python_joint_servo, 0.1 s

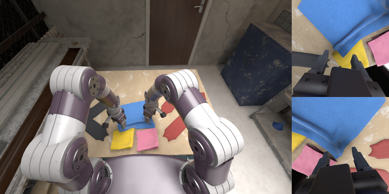R joints -24 24 43 84 1 29 -33, 411 -30 883, 0 0 -100, 84 -54 -1, 66. L joints -6 8 46 105 -1 20 -29, 358 160 907, 0 0 -100, -58 -81 0, 66. Torso joints 730. Base. Head 0 52. Camera 17 0 1599, 62 0 -79, 0 -100 0
right.servo_j([-0.423, 0.422, 0.749, 1.472, 0.009, 0.501, -0.583])
right.gripper.move(0.066)
left.servo_j([-0.100, 0.147, 0.810, 1.833, -0.013, 0.354, -0.510])
left.gripper.move(0.066)
torso.move(0.730)
base.move(0.000, 0.000, 0.000)
head.move(-0.001, 0.906)

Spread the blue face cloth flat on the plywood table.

right.servo_j([-0.394, 0.404, 0.739, 1.478, 0.025, 0.522, -0.730])
left.servo_j([-0.062, 0.146, 0.799, 1.828, 0.012, 0.364, -0.676])
